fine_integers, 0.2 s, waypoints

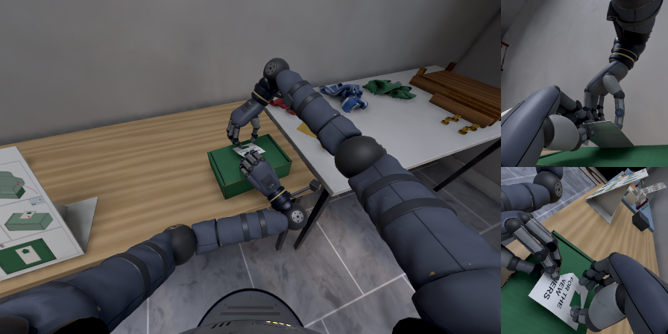R 593 17 905, 0 0 -100, -42 91 0, 33, tips 15 23 124, 21 71 125, 4 71 125, -13 71 121, -27 73 110. L 533 -3 897, 88 43 -20, 0 -43 -90, 0, tips 16 -43 124, 22 -52 125, 4 -49 125, -12 -46 121, -28 -49 109. Base. Head 0 49. Camera 128 0 1303, 66 0 -75, 0 -100 0
59324,1686,90548,6833,-30644,23,3325,1505,2263,12435,2082,7106,12536,385,7070,12528,-1280,7111,12150,-2740,7297,10964,53318,-300,89742,-17850,6704,-10622,0,1572,-4273,12383,2182,-5201,12470,428,-4857,12491,-1227,-4611,12075,-2786,-4929,10942,0,0,0,9,8489

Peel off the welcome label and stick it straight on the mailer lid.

59224,1617,90238,6829,-30646,21,3350,1492,2270,12435,2079,7111,12534,391,7063,12478,-1277,7117,12146,-2732,7292,10957,53320,-288,89763,-17848,6705,-10623,0,1855,-5164,12083,2080,-4532,12189,479,-4555,12257,-1225,-4596,12066,-2779,-4926,10943,9,0,-5,3,8490
